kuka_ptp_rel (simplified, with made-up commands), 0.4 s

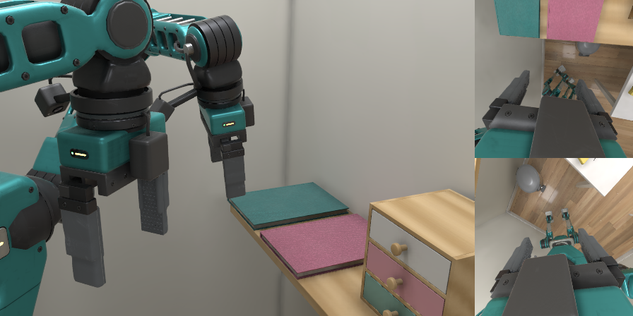R joints 143 10 -101 82 -38 98 -110, 346 8 1283, 0 0 -100, 0 -100 0, 94. L joints 0 138 27 112 -47 99 -109, 312 318 1245, -2 24 -97, 62 -76 -20, 94. Torso joints 228. Camera 618 -336 1522, -38 86 -33, 91 40 0

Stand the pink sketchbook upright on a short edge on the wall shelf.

R: PTP_REL {A1 -0.06, A2 0.00, A3 -0.04, A4 0.12, A5 -0.04, A6 -0.13, A7 0.04}
L: PTP_REL {A1 -7.73, A2 0.06, A3 1.39, A4 4.34, A5 -10.41, A6 -2.13, A7 30.91}
SET_torso({t1 0.9})
